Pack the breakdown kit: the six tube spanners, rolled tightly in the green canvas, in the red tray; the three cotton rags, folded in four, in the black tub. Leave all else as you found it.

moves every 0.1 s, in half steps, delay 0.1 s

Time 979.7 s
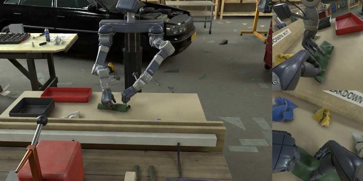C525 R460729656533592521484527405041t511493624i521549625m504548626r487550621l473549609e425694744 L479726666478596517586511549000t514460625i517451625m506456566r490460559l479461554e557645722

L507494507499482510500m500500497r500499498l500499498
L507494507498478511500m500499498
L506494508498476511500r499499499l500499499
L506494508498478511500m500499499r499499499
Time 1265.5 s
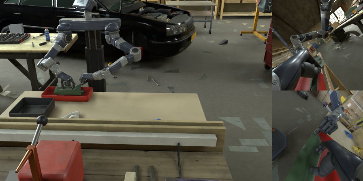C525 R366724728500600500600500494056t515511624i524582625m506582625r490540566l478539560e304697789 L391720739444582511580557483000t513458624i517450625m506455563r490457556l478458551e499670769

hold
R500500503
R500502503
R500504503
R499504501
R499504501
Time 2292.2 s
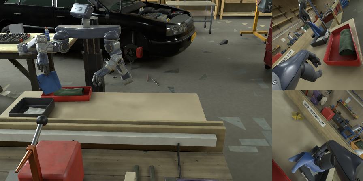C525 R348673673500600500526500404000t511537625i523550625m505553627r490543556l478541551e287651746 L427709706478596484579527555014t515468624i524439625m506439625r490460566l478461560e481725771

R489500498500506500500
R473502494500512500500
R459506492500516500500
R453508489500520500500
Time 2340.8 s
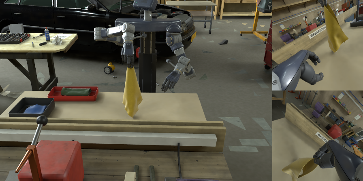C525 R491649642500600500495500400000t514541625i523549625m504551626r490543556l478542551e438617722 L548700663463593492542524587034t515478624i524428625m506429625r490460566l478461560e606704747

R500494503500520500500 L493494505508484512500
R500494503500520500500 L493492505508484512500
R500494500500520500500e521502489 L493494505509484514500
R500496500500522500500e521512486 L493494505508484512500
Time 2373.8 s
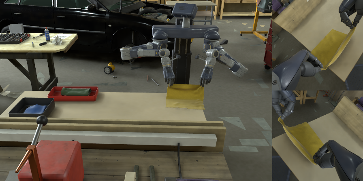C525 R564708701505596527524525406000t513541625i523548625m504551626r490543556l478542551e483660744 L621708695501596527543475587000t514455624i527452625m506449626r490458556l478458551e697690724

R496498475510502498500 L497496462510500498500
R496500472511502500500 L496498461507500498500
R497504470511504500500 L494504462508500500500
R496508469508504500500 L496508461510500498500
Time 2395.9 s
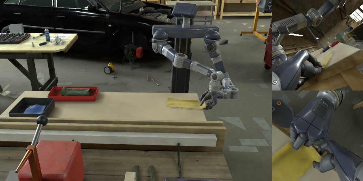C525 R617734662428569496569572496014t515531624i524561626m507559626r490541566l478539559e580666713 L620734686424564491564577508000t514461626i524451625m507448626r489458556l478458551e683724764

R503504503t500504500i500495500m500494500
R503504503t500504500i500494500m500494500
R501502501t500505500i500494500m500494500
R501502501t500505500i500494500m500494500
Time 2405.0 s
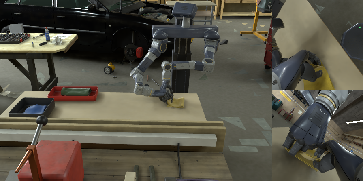C525 R559730674561579488578438491016t515531624i523562625m506562626r490540566l479539560e502709754 L564730698561579491579440508015t515468624i524438625m506438625r490460566l478461560e630674706

hold
hold
hold
R497500503 L497498503
R492498503 L492498503
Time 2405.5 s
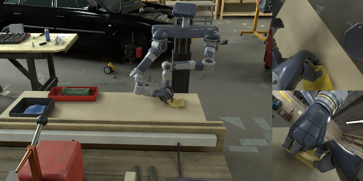C525 R559730674561579488578438491016t515531624i523562625m506562626r490540566l479539560e502709754 L564731698561579491579439508015t515468624i524438625m506438625r490460566l478461560e630674706

R486498503 L486498503
R482498505 L483498504
R482498505 L482498505
R482496505e489492500 L483496506
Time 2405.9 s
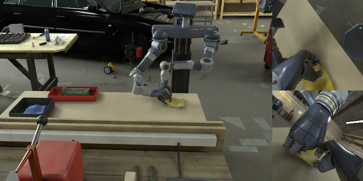C525 R555730674561578488578438491016t515531624i523562625m506562626r490540566l479539560e501708755 L560730698561579491579439508015t515468624i524438625m506438625r490460566l478461560e626673707

R483494506 L483494506
R485492505 L485492505e482488505
R489488503 L487488505
R492484503 L492484503
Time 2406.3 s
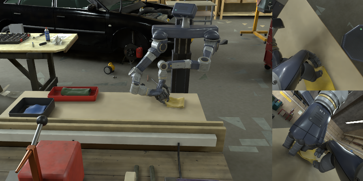C525 R551729675561578488578438491016t515531624i523562625m506562626r490540566l479539560e499707756 L556729699561579490579439508015t515468624i524438625m506438625r490460566l478461560e622671708

R494480503 L494480503
R496478502 L496480504
R497480503 L499482504
R497482503 L499482504
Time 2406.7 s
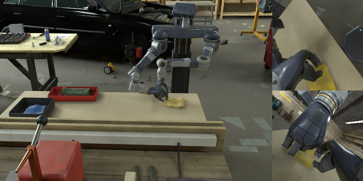C525 R549725675561579488578438491016t515531624i523562625m506562626r490540566l479539560e498706756 L555725700561579491579440508015t515468624i524438625m506438625r490460566l478461560e621670709

R499486501 L499486501
R501490501 L499490501
hold
hold
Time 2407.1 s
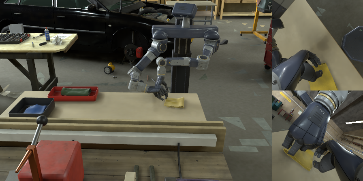C525 R549723675561579488578438491016t515531624i523562625m506562626r490540566l479539560e497706755 L554723700561579490579440508015t515468624i524438625m506438625r490460566l478461560e620669709

hold
R501490501502500504500t500491500i500509500m500509500 L514484502499498507500t500496500i500503500m500504500
R503480500502500510500t500487500i500513500m500514500 L526470505498498511500
R507472498502500513500 L535456503498496517500t500496500i500503500m500504500
R507470498502502513500e483474489 L543450504497496521500t500496500i500503500m500504500e573492474
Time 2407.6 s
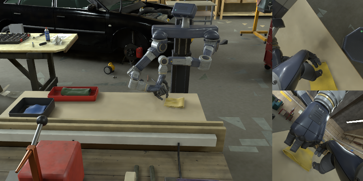C525 R549720675557581489581442491035t515522624i523572625m506572626r490540566l479539560e496703754 L557719700556582490583444509009t515465624i524440625m506441625r490460566l478461560e629668705

R511470500503502514500 L548450504497494524500t500496500i500503500m500504500
R517474502503500514500 L551454504498494523500t500496500i500504500m500504500
R521482501503500514500 L557458503501494520500t500496500i500504500m500504500
R523488502504502517500 L561464502501494517500t499496500i500504500m500504500
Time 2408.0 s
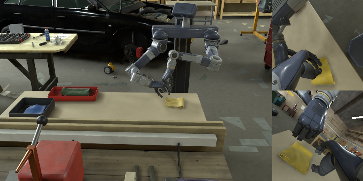C525 R551715674548587490586451489042t515518624i523575625m506576626r490540566l479539560e493698752 L567709700541591490591460514001t516461624i524444625m506446625r490460566l478461560e647669701

R523492505504502517500 L562470503501494517500i500504500
R523492505502502515500 L564474505502494515500t500499500i500501501m501500500e579512505
R527494506505502515500 L565476503502494515500t501493497i499502499m500503498r500500499l501500499
R531496504505500515500 L565476503502492515500t502484494i498506497m499508496r500500497l501500497
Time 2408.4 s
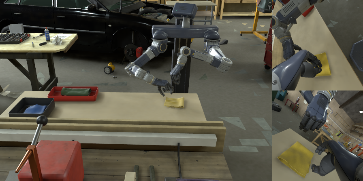C525 R556713675537593492592462486042t515518624i523575625m506576626r490540566l479539560e491694749 L580703701529595493594472518000t515458625i524447626m507448625r490460566l478461560e665672703

R531498504504500517500e498474476 L565476503502492515500t502483493i498507497m499509496
R531498504504502517500e498474479 L565476503502494515500t500493498i499503499m500504499r500500497l501500497
R533498506503502514500e502478477 L565480503502494515500t500498500i499501500m500501500r500500497l501500497
R533500506503500514500e503478476 L567482502501494517500r500500497
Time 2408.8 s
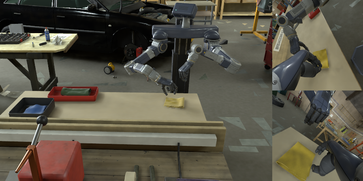C525 R562713675525597496595474484042t515518624i523575625m506576626r490540566l479539560e491689745 L594698701517598495596484523000t516456624i524448625m506449625r490460563l479461556e682678709

R534502507502500515500 L566484499499494516500t500497499r500499498l500499498
R537504507502502515500 L566486499499494516500i500502499m500502499
R537506507502502513500 L568490500499494516500r500498500
R537506507502500513500 L568492500499494516500r500499500
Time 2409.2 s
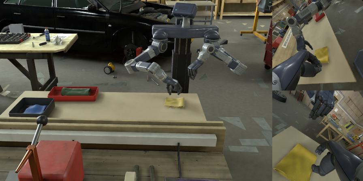C525 R569714676514599498598486483042t515518624i523575625m506576626r490540566l479539560e493685739 L608695701504600495596497527000t515457624i524447625m506449625r490460560l479460554e696686721

R540506507502500513500 L566492499498494514500l500500501e548534566
R540508507502502513500 L566494499499494513500
R539508508502502513500 L568494497501494514500
R537508507502500513500e520478467 L566494499499496516500
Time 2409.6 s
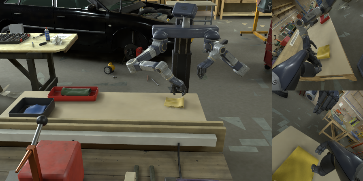C525 R578717678503600500598497482042t515518624i523575625m506576626r490540566l479539560e496682732 L624693700492599494594510532000t516457624i524447625m506449625r490459560l478460555e705695736

R536508506502500513500 L562492498498496514500
R533508506500502511500 L555494499499494513500
R524506506500500508500 L541496500499496510500
R516504504500500506500 L527496500500498506500
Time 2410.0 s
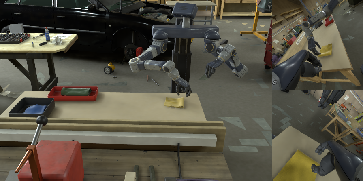C525 R584718679495600501598505482042t515518624i523575625m506576626r490540566l479539560e501678726 L635692699482598492592519535000t516457624i524447625m506449625r490459560l478460555e707702748

R506500503 L513498501
hold
R499498501 L499498501500500500500
hold
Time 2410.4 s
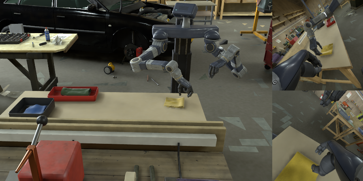C525 R586719679493600501598507482042t515518624i523575625m506576626r490540566l479539560e502677726 L637692699481598492591521536000t516457624i524447625m506449625r490459560l478460555e707702749

hold
Lm499501499
R497500503 L497500503
hold
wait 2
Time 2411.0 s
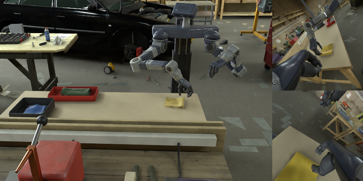C525 R585719679494600501598506482042t515518624i523575625m506576626r490540566l479539560e501677726 L637692699481598492591521536000t515456624i524447625m505449625r490459560l478460555e707702749

R499506501
R497512503 Lm501502499
R499520504
R499524504
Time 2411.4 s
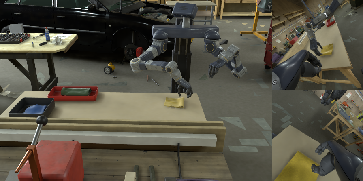C525 R585721679494600501598507482042t515518624i523575625m506576626r490540566l479539560e501679726 L637692699481598492591521536000t515456624i524447625m506449625r490459560l478460555e707702749

R499526504
R499524504e499508504
R499524504
R496524504
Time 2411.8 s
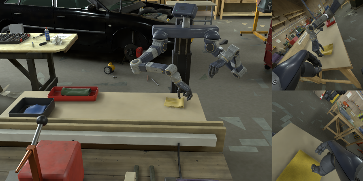C525 R585727680494600501598507482042t515518624i523575625m506576626r490540566l479539560e501681728 L637692699481598492591521536000t516456624i524447625m506449625r490459560l478460555e707702749

R499524504
R499522504
R499516504
R497510503
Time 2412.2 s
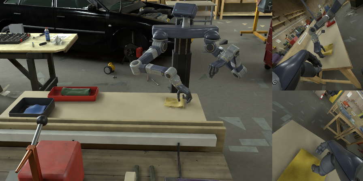C525 R585732680494600501598507482042t515518624i523575625m506576626r490540566l479539560e501684729 L637692699481598492591521536000t516456624i524447625m506449625r490459560l478460555e707702749

hold
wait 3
R500500503
R500502503 Lt500497499
R499502501
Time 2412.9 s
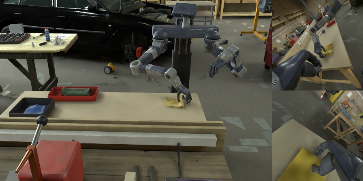C525 R585733680494600501598507482042t515518624i523575625m506576626r490540566l479539560e501685729 L637692699481598492591521536000t516456624i524447625m506449625r490459560l478460555e707702749

R499502501 Lm499501500
R499502501
R499502501
R500502503 Lm500502499
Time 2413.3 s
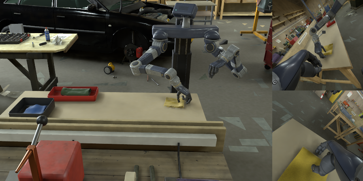C525 R585734680494600501598506482042t515518624i523575625m506576626r490540566l479539560e501685729 L637692699481598492591521536000t515456624i524447625m506449626r490459560l478460555e707702749

R500502503
Lt501497499
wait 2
Rt500505500i500495500m500495500
R496498502
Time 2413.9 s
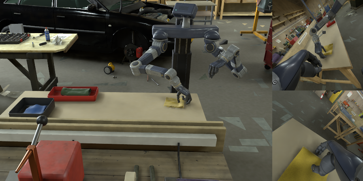C525 R585734680494600501598506482042t515518624i523575625m506576626r490540566l479539560e501685729 L637692699481598492591521536000t516456624i524447625m506449625r490459560l478460555e707702749

R493498502i500495500m500494500
R492498503t500503500i500495500m500494500
Rt500503500i500496500m500494500 Lm500502499
R494500503t500503500i500495500m500494500
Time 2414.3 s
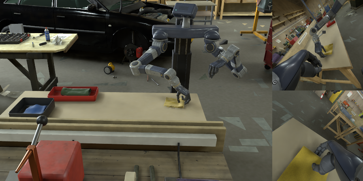C525 R583734680494600501598506482029t515524624i523568625m506568626r490540566l479539560e501686730 L637692699481598492591521536000t516456624i524447625m506449625r490459560l478460555e707702749

R494500503t500503500i500495500m500494499
R492500503t500503500i500495500m500494499
R492500503t500504500i500495500m500495500
R492502503t500504500i500495500m500496500
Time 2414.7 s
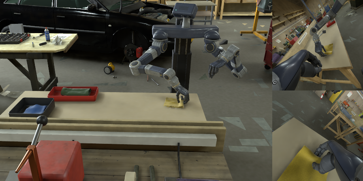C525 R582734681494600501598506482019t515527624i523562625m506561625r490540566l479539560e500686731 L637692699481598492591521536000t516456624i524447625m506449625r490459560l478460555e707702749

R494502503t500504500i500495500m500495500
R494502503t500505500i500494500m500494500
R492502503t500506500i500494500m500494500
R492504503t500504500i500493500m500493499
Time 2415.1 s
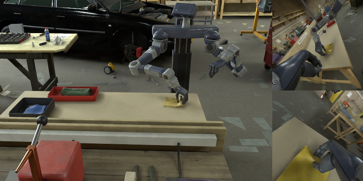C525 R581734681494600501598506482014t515529625i524557626m507558627r490540566l479539560e499686732 L637692699481598492591521536000t516456624i524447625m506449625r490459560l478460555e707702749

R492504503t500501500i500492499m500492499
R492502503t500501499i500492498m500492498
R492502503t500505499i499496499m499496498
Rt501516496i498493497m499494496r500500499l500500499
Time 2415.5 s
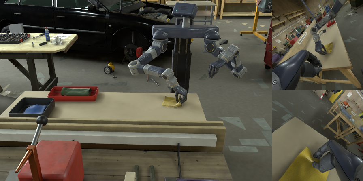C525 R580734681494600501598506482008t515528625i525550626m507551626r490540566l479539560e498686733 L637692699481598492591521536000t516456624i524447625m506449625r490459560l478460555e707702749

Rt502525492i496490496m499491494r500500497l500500497
Rt503529489i496487494m499488493
Rr500500497l501500497
Rt502527489i495487494m497489494r500500497
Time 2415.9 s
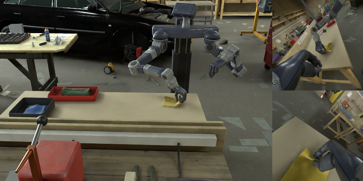C525 R579734681494600501598507482000t516533624i526548625m508549624r490540563l479539557e498686733 L637692699481598492591521536000t516456624i524447625m506449625r490459560l478460555e707702749

Rl501501498
Rr500500497l500500498
Rt501528490l500500498
R500496503r499500497l500500498
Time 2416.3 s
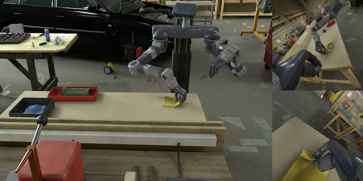C525 R579734681494600501598507482000t517534624i527548625m508549625r491540560l479540554e498686733 L637692699481598492591521536000t516456624i524447625m506449625r490459560l478460555e707702749

R497484503m497488494l500501498
R494470503m496487493r500501498
R489458503t502528488m497486493l500501499
R486452503r500501499l500501499
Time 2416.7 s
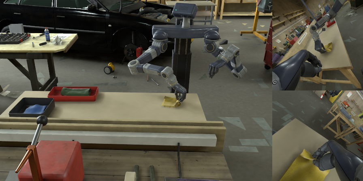C525 R578729681494600501598507482000t517535625i527549625m507549625r490541557l479541552e497684733 L637692699481598492591521536000t516456624i524447625m506449625r490459560l478460555e707702749

R485452505r499501499
R482454505t501529488e489474500
R480454504r500502499e489474500
R479454502e489476500
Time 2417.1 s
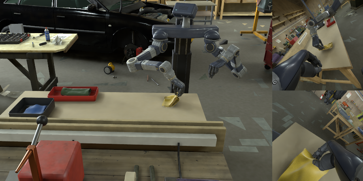C525 R574718682494600501598506482000t517534625i527549625m508548625r490542556l478541551e494679734 L637692699481598492591521536000t516456624i524447625m506449625r490459560l478460555e707702749

R479456502e490478502
R477456501501504499500e490482505 L499498501
R476456500500508497500e488480508
R476458500500512497500
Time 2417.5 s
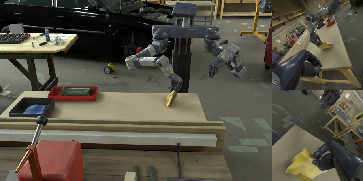C525 R569709682495600501598505479000t517534625i527549625m508548625r490543556l478541551e491675735 L637692699481598492591521536000t516456624i524447625m506449625r490459560l478460555e707702749

R474456498500514500500
R473458497501514499500
R473460494500514497500
R473462491499514499500
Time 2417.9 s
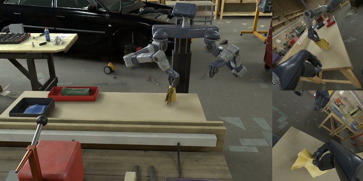C525 R563700681497600502595504469000t517534625i527549625m508548625r490543556l478541551e488671738 L637692699481598492591521536000t516456624i524447625m506449625r490459560l478460555e707702749

R471464490499516499500
R471466490499520499500
R474470490500524500500e486476512
R474472487500526500500e489476512 Le504496501
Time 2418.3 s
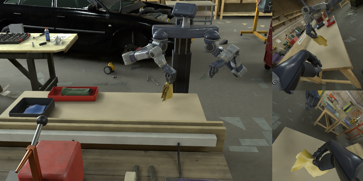C525 R557692678497600501589503455000t517534625i527549625m508548625r490543556l478541551e486667740 L637692699481598492591521536000t516456624i524447625m506449625r490459560l478460555e707702749

R474474484499526499500e492480509
R472476483499526499500
R471478484499526499500
R472476483499528499500
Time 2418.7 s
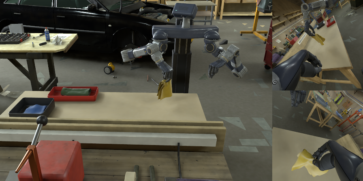C525 R551687674499600501578502438000t517534625i527548625m508548625r490543556l478541551e484663743 L637692699481598492591521536000t516456624i524447625m506449625r490459560l478460555e707702749

R472476483499528499500
R472478483499526499500
R474480484499526499500
R474482481499526499500e497476503
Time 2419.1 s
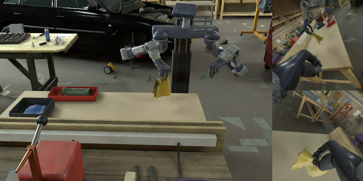C525 R545683670500600501564500423000t517534625i527548625m508549625r490543556l478541551e482660745 L637692699481598492591521536000t516456624i524447625m506449625r490459560l478460555e707702749

R474482481500526500500
R475484483500528500500
R477486484499528501500
R477490484499526501500
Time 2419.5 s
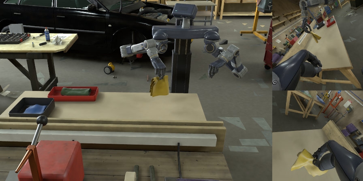C525 R540680665500600501547500412000t516535625i527548625m508549625r490543556l478541551e482655745 L637692699481598492591521536000t516456624i524447625m506449625r490459560l478460555e708702748

R478490482500526500500
R478492482500526500500
R478492482499526501500
R478492482499526501500
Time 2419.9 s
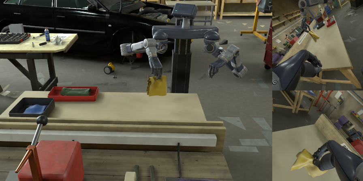C525 R535678661500600500528500404000t516535625i527548625m508549626r490543556l478541551e482652745 L637692699481598492591521536000t516456624i524447625m506449625r490459560l478460555e708702748

R480492484500526500500
R484494488500520500500e503480497
R490496491499514501500e501484499
R493498496500508500500
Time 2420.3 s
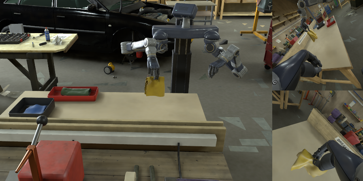C525 R531677657500600500513500401000t516535625i527548625m508549626r490543556l478541551e483649744 L637691699481598492591521536000t516456624i524447625m506449625r490459560l478460555e707702749

R497498500500504500500
hold
hold
hold
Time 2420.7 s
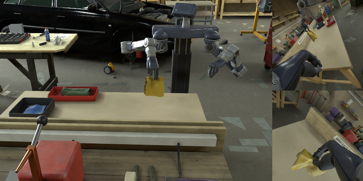C525 R530677657500600500511500401000t516535625i527548625m508549626r490543556l478541551e483648744 L637692699481598492591521536000t516456624i524447625m506449625r490459560l478460555e707702749

hold
hold
hold
hold
hold
